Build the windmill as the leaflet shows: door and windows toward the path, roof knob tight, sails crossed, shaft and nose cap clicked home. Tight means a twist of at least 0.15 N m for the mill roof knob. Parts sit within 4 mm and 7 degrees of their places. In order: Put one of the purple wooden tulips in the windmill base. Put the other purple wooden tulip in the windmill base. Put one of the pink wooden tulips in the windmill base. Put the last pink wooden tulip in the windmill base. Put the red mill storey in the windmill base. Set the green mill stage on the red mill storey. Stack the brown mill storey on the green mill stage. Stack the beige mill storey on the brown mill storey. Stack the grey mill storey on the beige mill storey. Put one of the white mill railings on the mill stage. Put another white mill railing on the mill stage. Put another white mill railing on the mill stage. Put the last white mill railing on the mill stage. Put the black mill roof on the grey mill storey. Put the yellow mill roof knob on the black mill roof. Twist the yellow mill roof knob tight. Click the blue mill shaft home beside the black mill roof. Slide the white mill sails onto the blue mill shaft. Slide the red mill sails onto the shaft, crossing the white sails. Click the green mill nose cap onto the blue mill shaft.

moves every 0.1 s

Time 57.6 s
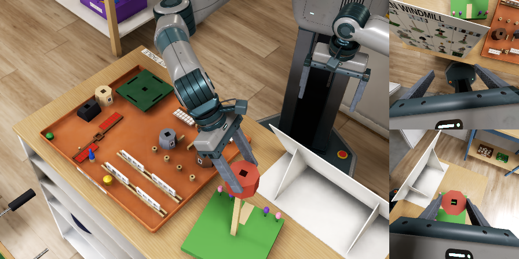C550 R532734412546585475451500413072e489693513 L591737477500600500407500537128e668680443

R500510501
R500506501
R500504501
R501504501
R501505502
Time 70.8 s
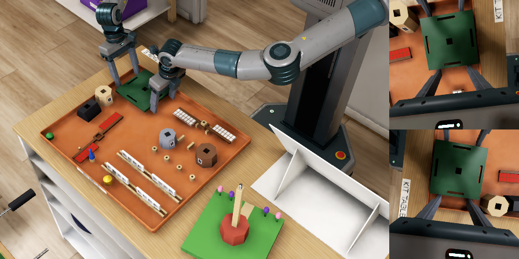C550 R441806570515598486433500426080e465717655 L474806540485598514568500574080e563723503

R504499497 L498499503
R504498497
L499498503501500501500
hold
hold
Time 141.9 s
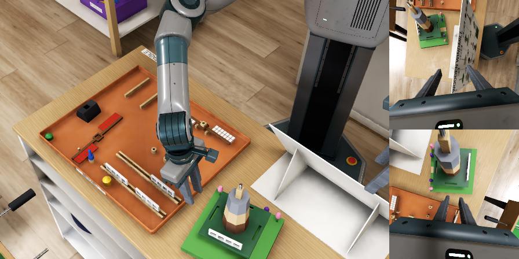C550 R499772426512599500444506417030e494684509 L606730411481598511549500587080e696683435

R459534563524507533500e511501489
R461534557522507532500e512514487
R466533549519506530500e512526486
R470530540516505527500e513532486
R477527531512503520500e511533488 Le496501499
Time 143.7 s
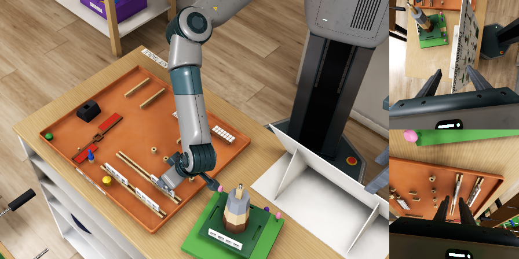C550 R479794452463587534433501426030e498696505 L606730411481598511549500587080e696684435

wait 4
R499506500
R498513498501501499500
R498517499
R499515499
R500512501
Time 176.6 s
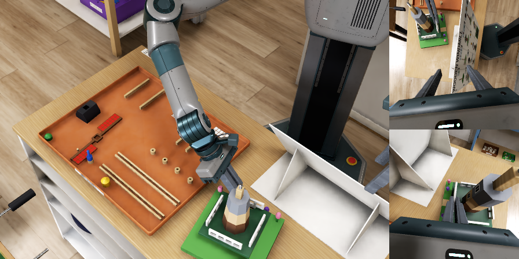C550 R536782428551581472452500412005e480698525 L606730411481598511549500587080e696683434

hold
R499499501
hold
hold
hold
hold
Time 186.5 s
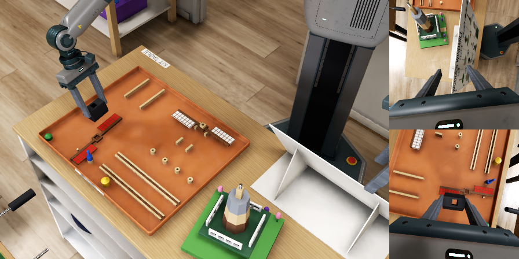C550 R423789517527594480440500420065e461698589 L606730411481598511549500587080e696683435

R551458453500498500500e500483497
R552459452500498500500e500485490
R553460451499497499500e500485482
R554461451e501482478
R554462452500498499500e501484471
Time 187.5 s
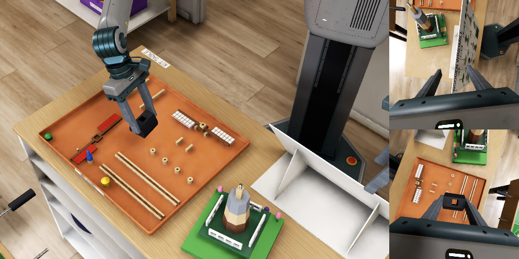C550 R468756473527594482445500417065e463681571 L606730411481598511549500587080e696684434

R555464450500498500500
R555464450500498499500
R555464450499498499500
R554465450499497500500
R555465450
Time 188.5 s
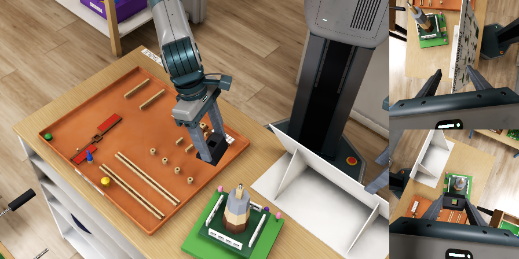C550 R515727428529594484451501413065e485664526 L606730411481598511549500587080e696684435

R543478461
R538484467
R530491474
R523498480
R514503488
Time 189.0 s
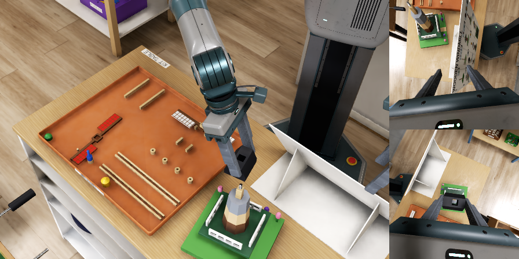C550 R529722415529594484451500413065e499662511 L606730411481598511549500587080e696684435

R507506494
R503506499
R501506501
hold
hold
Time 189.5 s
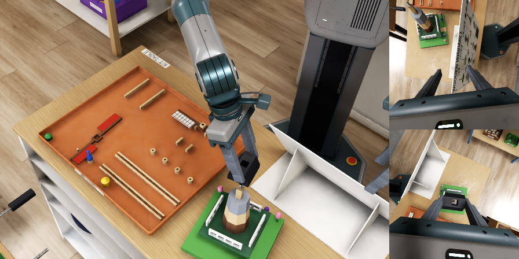C550 R531725413529594484451500413065e500664509 L606730411481598511549500587080e696684435

hold
R500499502
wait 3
R499499502
R499500503
hold
hold
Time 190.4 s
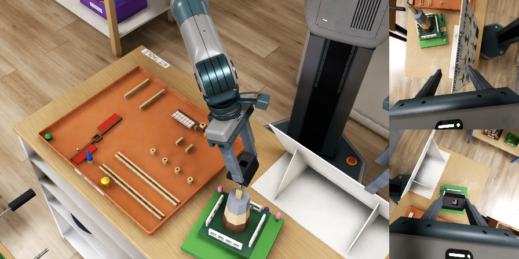C550 R530725413529594484451500413065e500664509 L606730411481598511549500587080e696684435

hold
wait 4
R500508501
R501518501
R501526501
R501527501
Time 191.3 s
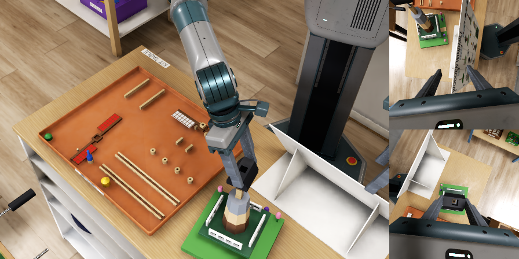C550 R531730413529594484451500413065e499666509 L606730411481598511549500587080e696684435

R500525502
R500520502
R500515502
R501510502
R501507501
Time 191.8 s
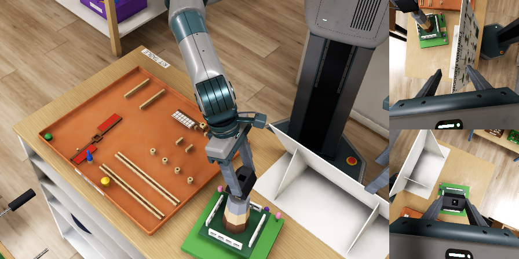C550 R531740413529594484451500413065e498671509 L606730411481598511549500587080e696684435

R500505502
R500505502
R500506502
hold
hold
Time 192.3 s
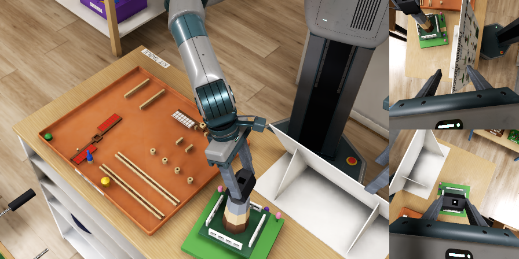C550 R531743413529594484451500413065e497672509 L606730411481598511549500587080e696684435

hold
hold
R501506501
R501513501
R500517501
R500514502
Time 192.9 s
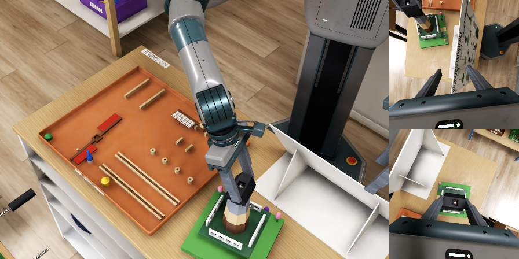C550 R531747413529594484451500413065e497674508 L606730411481598511549500587080e696684435

R500510502
R500507502
hold
R500501501
hold
hold
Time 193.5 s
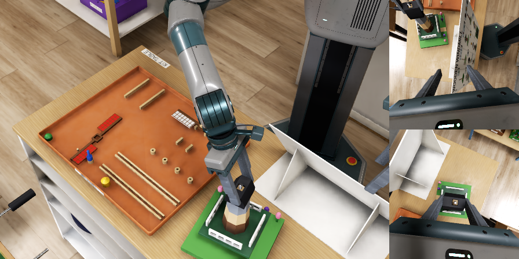C550 R531750413529594484451500413065e497676508 L606730411481598511549500587080e696684435

R500500501500500500514
hold
hold
R501498502
R499491503
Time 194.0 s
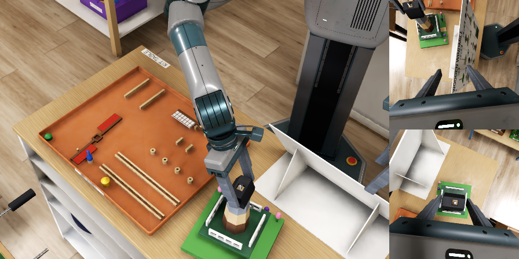C550 R531750413529594484451500413079e497676508 L606730411481598511549500587080e696684435

R496479504
R492467506
R490461507
R484465510500499500500
R478477513499497501500
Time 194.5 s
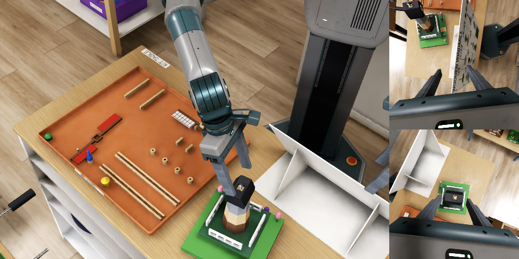C550 R527738415529594484452500413079e495670511 L606730411481598511549500587080e696684435

R465494517499492503472e489499512
R452511523498485506500e484506515
R441524527497479508500
R435532531497475510500
R433536532497473510500
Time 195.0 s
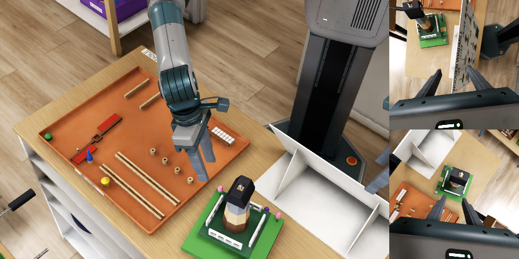C550 R506743425524596487473493404051e487673519 L606730411481598511549500587080e696684435

R433537531497472510500
R434539531498472510500
R435539531498472510500
R436541531499471510500
R435542530500471509500
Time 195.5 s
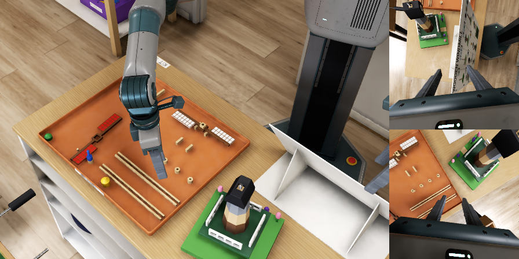C550 R476760438515599492518489402051e479683528 L606730411481598511549500587080e696684435

R436542530500471509500
R436543529501472509500
R439543528501472509500
R442542527502473508500
R449539524502476507500
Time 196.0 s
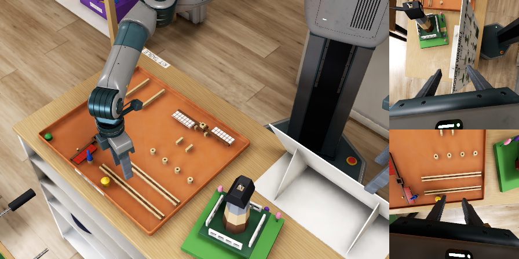C550 R448780451505600498558495419051e477695530 L606730411481598511549500587080e696684435

R458536521501481505500
R468532516501487504500
R478528511500493503500
R487522507500497502500
R494516504
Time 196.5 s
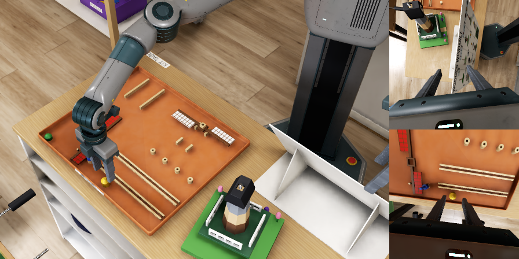C550 R434793457501600500573499432051e479706527 L606730411481598511549500587080e696684435

R499510502
R501504501
hold
R502499502
hold
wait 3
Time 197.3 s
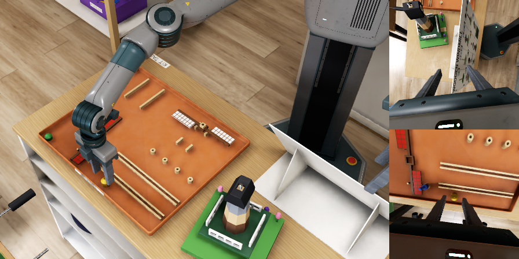C550 R433797457500600500573500432051e481708526 L606730411481598511549500587080e696684435

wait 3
R503497501
R504497501
hold
hold
R502498502
hold
R502500502
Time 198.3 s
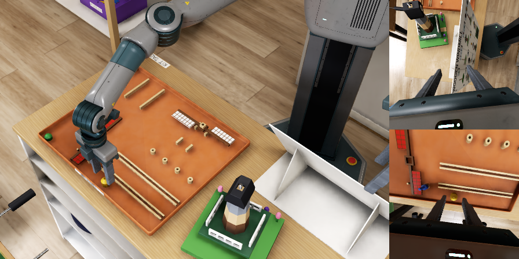C550 R433797457500600500573500432051e480708526 L606730411481598511549500587080e696684435

R502506502
R503513503
R503516503
R502515503
R502511502
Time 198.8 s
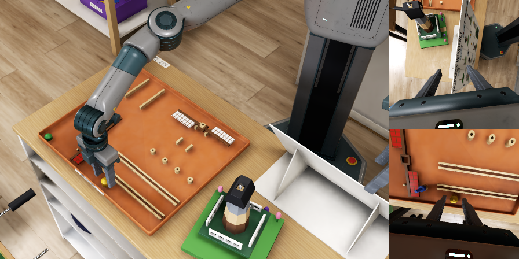C550 R434803458500600500573500432051e482711525 L606730411481598511549500587080e696684435

R502508502
R502503502
R502501502
hold
R502498502500500500463
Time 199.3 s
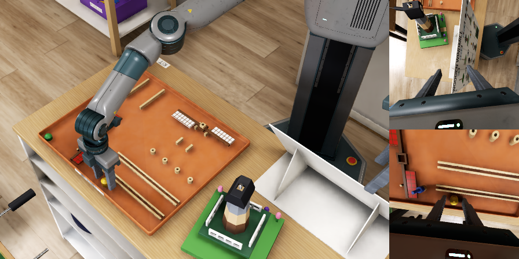C550 R433805458500600500573500432051e483713524 L606730411481598511549500587080e696684435

hold
hold
hold
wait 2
R504488502
R506478501500497500500
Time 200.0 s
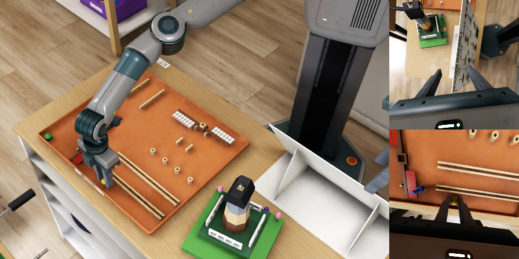C550 R434805458500600500573500432026e483713524 L606730411481598511549500587080e696684435

R512465497500487500500
R520459494500476500500e491469507
R526458490500467500500e494470505
R530460489500462500500
R532462488500459499500
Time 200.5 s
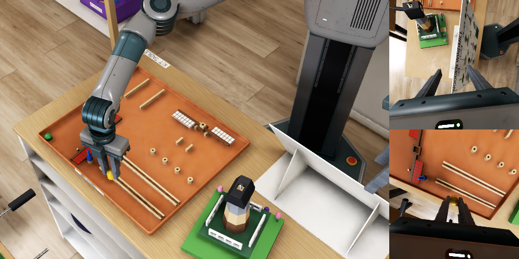C550 R441789454499600500592501462026e477700530 L606730411481598511549500587080e696684435

R533464487500458499500
R533465487500458499500
R535466486500459500500
R536466485500459500500
R536467485500459500500
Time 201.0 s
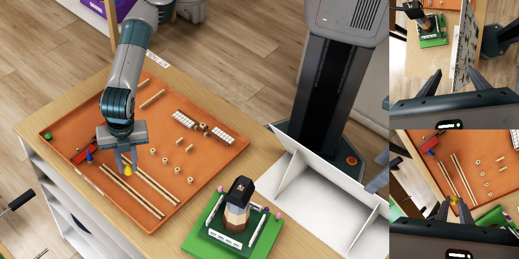C550 R456774448499600499597501525026e477691530 L606730411481598511549500587080e696684434

R536469485501458500500
R536469485501458500500
R537469485501458500500
R537469485500459499500e513486484
R537470485500459499500e515484482
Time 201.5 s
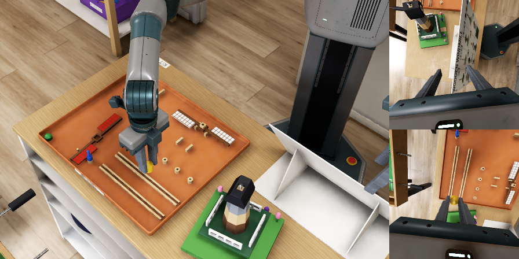C550 R471760440499600500562500578026e480684526 L606730411481598511549500587080e696684435

R538471485500459499500e516486481
R537471485500458500500
R538471484500458500500
R537471484500458500500
R538472484500459500500
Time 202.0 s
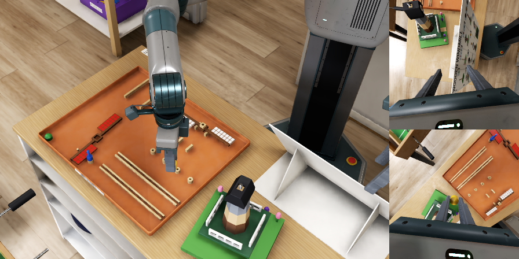C550 R488748433500600500502500600026e486678519 L606730411481598511549500587080e696684435

R538472484500459500500
R538472484500459500500
R538473484500458500500
R538474485500458500500
R539474484500458500500
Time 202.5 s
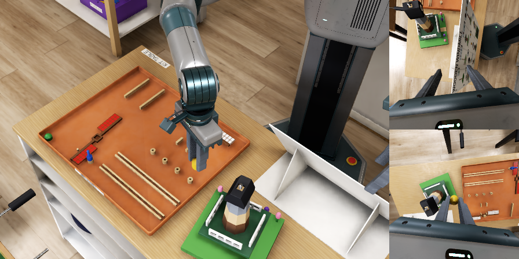C550 R504736425500600500442500581026e495673511 L606730411481598511549500587080e696684435

R539474484500459500500
R538476485500461500500
R536479486500464500500
R533482487500470500500
R531485487499478500500
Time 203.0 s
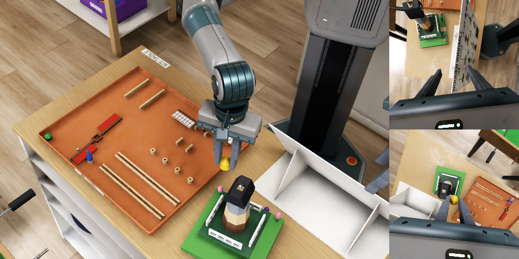C550 R520726418500600500407500536026e507669502 L606730411481598511549500587080e696684435

R528491489499487500500
R523497491
R515503495500498500500
R508506498
R502507501
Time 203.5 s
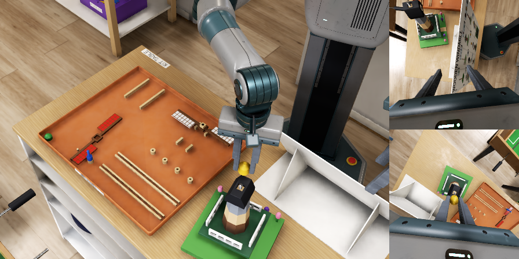C550 R530725413500600500403500525026e514669497 L606730411481598511549500587080e696684435

R500507502
hold
hold
hold
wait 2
R499499502
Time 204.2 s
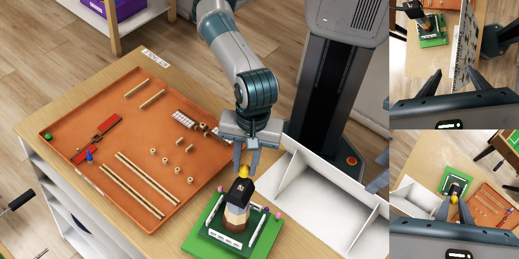C550 R530727413500600500403500525026e513670497 L606730411481598511549500587080e696684435

R498500502
hold
hold
hold
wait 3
R500507502
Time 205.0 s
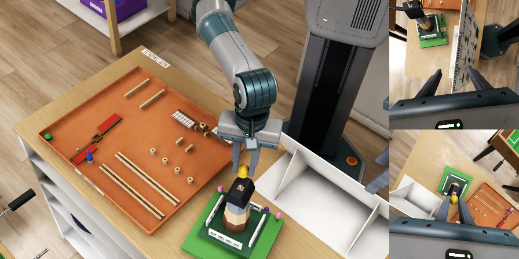C550 R529728413500600500403500525026e513670497 L606730411481598511549500587080e696684435

R499516502e500507499
R499521502
R499520501499500500500
R500517501
R500514502
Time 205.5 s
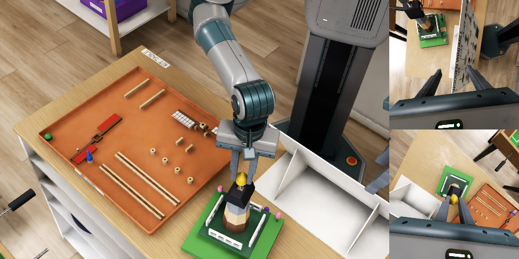C550 R529736413500600499403500525026e511673498 L606730411481598511549500587080e696684435

R500510502
R500506502
R500504502
R500504502
R500505502
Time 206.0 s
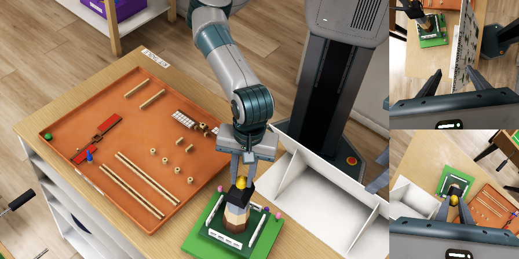C550 R529739413500600499403500525026e510675498 L606730411481598511549500587080e696684435

R500506502
hold
hold
R500499502
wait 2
R500499502500511500500
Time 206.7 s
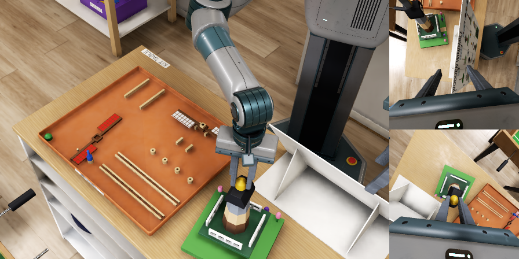C550 R529741413500600499403500525026e510676498 L606730411481598511549500587080e696684435

R500499502500525500500
R500499502500542499500
R500499502500555499500
R500499502500563499500
R500499502500566499500
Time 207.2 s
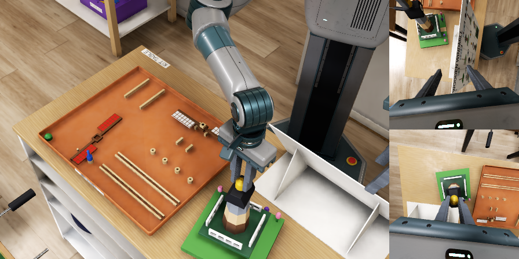C550 R529741413500600499437500577026e510675498 L606730411481598511549500587080e696684435

R500499502500566499500
R501499502500566499500
R501499502500566499500e506495497
R501499502500566499500
R501499502500567499500
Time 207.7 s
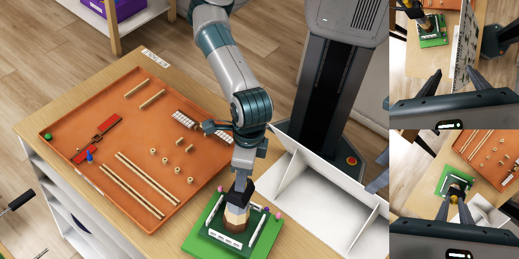C550 R529741413500600500523500597026e511673498 L606730411481598511549500587080e696684435

R500499502500567500500
R500499501500566500500
R500499501500566500500
R500499501500566499500
R500499501500567499500
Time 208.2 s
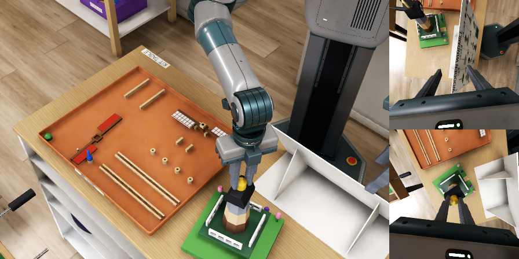C550 R529741413500600499598500522026e512671498 L606730411481598511549500587080e696684435

R500499501500567499500
R500499501500566500500e507494499
R500499501500566500500
R500499501499566500500
R500499501499567500500
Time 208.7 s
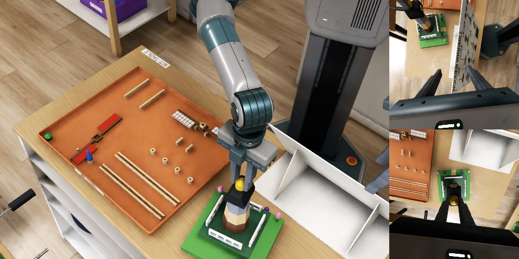C550 R529741413500600500570500429026e513667498 L606730411481598511549500587080e696684435

R500499501499567500500
R500499501500566499500
R500499501499566499500
R500499502499566500500
R500499502500567500500e509493497
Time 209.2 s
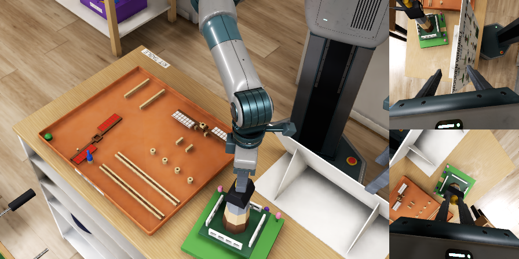C550 R529741413500600499476499403026e515664498 L606730411481598511549500587080e696684435

R500499502500567500500
R500499502500564500500
R500499502500555500500
R500499502500542500500e512494496
R500499502500525500500
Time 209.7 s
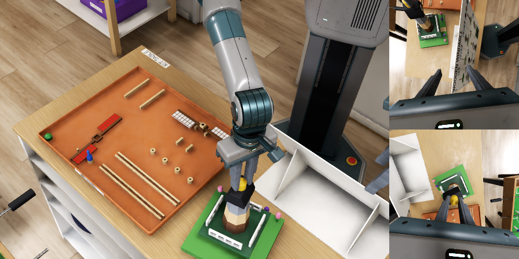C550 R529741413500600499409500459026e517660498 L606730411481598511549500587080e696684435

hold
R500499502500503500500
hold
hold
R500499502500500500512
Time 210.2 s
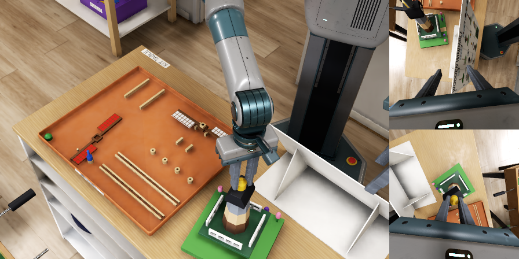C550 R529741413500600499405500468027e519658498 L606730411481598511549500587080e696684435

hold
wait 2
R500499502500499500500
R500499502500489500500
R500499502500476500500
R499499502500459500500
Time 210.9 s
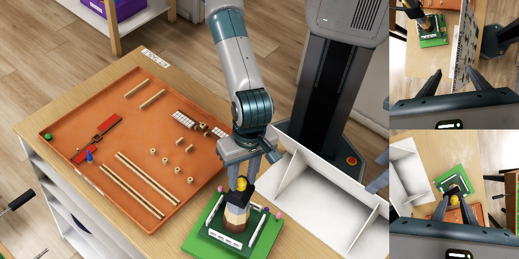C550 R529741413500600500410500457038e518659498 L606730411481598511549500587080e696684435

R499500502499446500500
R500500502500438500500e498512497
R500499501499435501500
R500498501500434501500
R500499502500434501500
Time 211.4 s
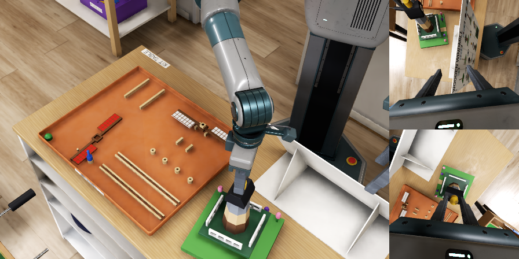C550 R529741413500600499478499402038e516662498 L606730411481598511549500587080e696684435

R500500502500434500500
R500500501500434500500
R500499502500434500500
R500499502500434500500
R499499502499434500500
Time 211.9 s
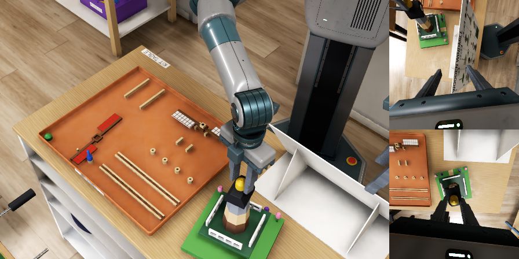C550 R529741413500600500572500430038e513667498 L606730411481598511549500587080e696684435

R500499502499434500500e500508497
R500499502500435500500
R500499501500435501500
R500499501500434501500
R500499502500434500500
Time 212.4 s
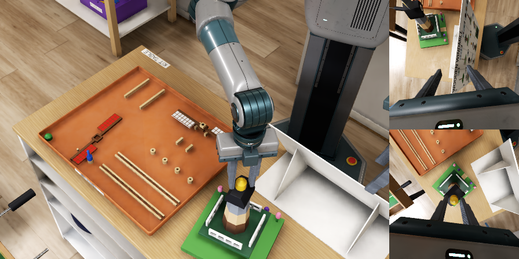C550 R529741413500600499597500523038e512669498 L606730411481598511549500587080e696684435

R500499502500434500500
R500499502500434500500
R500499502500434500500
R500499502500434500500
R500499501500434500500e503506498
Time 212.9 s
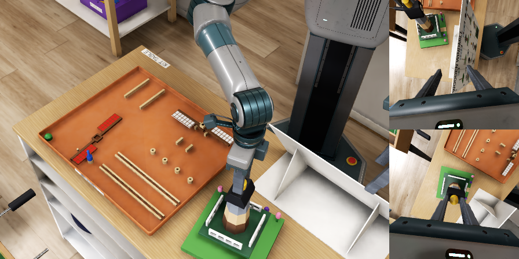C550 R529741413500600499531501595038e511673498 L606730411481598511549500587080e696684435

R500500502500434500500
R500499502500434501500
R500499502500435501500
R500499501500435501500
R500499501500434500500
